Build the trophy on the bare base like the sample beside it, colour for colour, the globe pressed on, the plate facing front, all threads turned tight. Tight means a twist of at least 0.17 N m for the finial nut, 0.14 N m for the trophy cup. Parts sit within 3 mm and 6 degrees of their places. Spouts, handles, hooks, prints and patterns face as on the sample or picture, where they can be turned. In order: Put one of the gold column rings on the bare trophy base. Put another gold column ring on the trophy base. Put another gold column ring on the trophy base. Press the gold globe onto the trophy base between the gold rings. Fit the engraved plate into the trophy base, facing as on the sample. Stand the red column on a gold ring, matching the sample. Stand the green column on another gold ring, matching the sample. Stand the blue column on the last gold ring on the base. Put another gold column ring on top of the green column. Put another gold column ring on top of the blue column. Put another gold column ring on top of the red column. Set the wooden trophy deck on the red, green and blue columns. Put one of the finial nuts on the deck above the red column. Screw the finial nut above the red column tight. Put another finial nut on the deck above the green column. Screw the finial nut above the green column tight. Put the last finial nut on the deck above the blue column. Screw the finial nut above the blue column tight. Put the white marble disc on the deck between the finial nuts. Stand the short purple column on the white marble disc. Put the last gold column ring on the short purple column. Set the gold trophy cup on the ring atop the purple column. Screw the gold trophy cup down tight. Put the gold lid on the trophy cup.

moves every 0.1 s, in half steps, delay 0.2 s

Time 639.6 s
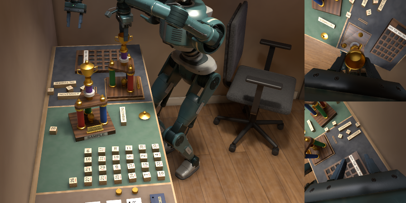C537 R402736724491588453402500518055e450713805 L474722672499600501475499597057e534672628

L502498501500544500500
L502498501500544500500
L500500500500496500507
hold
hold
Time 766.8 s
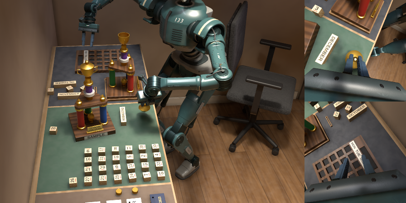C537 R417770736491588453402500519039e466714821 L502779619481587546593501537014e587725592

L487406554500510500500e471466498
L487406552501510498500e467466499
Re502500501 L487408552501510498500e462462502
R500502500 L485408552500510500500
L483404551502508501500
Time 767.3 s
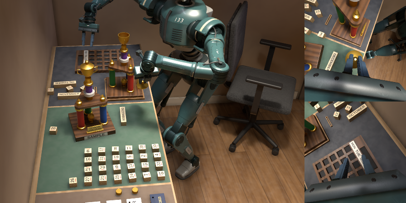C537 R417770736491588453402500519039e466713821 L498752634487587547596500527014e579716591

L482406549
L479406546
L477406545500498500500
L474408547500494500500e457446519
L469410549e451442526
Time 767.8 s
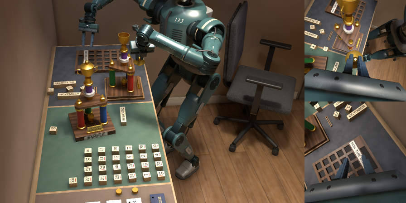C537 R417770736491588453402500519039e466713821 L493729645487587548597500525014e567705594

L464418552e445446532
L454434558500506500500
L448452560500512500500
L449468554500516500500
L456480546501514502500
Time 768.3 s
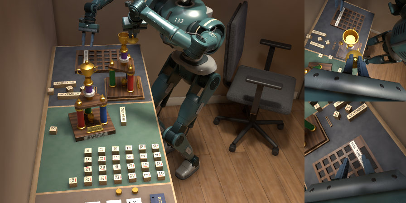C537 R417770736491588453402500519039e466714821 L483709660489587548597499523014e550691603

L470494533501510502500
L480506519500506500500
L489508509500504500500
L495506505
hold
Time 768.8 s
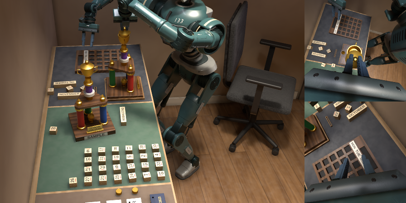C537 R417770736491588453402500519039e466714821 L475708668493587549599500514014e540690610

hold
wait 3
L500504508
L500506515
L498506520
L496506520
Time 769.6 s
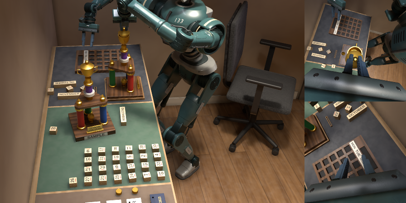C537 R417770736491588453402500519039e466714821 L475709670493587549599500514014e540690610

L497508518
L499508512
L500508506
L499510502
L500514500
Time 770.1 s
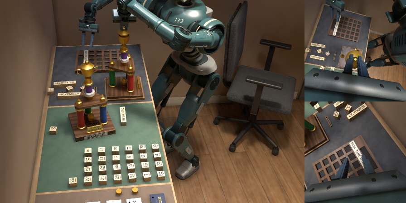C537 R417770736491588453402500519039e466714821 L474711673493587549599500514014e538691611

L500516500
hold
hold
hold
L500502500
